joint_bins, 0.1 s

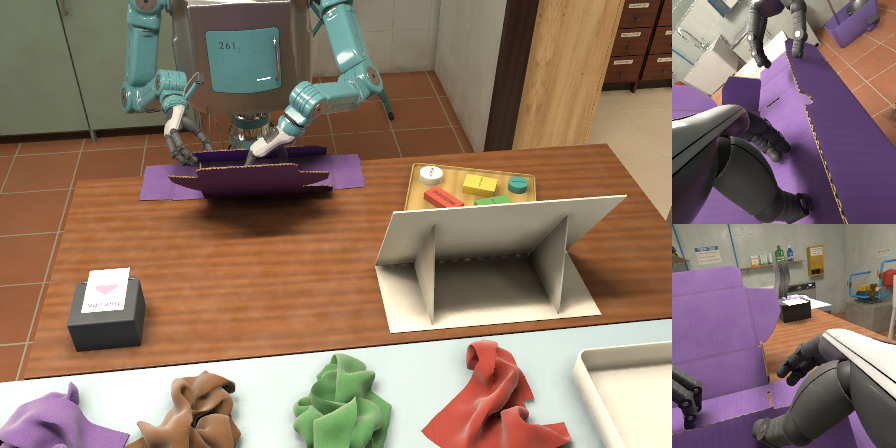R joints 9 16 -21 135 -6 -65 79, 499 -122 902, 51 60 -62, 82 -56 13, 54, tips 16 12 125, 21 81 126, 4 81 125. L joints 59 14 -41 82 63 -81 -35, 548 37 857, 1 0 -100, -23 97 0, 52, tips 15 -15 124, 21 -83 125, 4 -81 125. Torso joints 248. Base. Camera 1976 26 1866, -77 10 -63, 13 99 0

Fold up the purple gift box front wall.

123 140 132 131 146 140 125 94 128 127 128 128 129 128 128 128 128 128 128 128 128 128 128 128 139 128 128 128 128 128 128 128 128 128 128 128 128 128
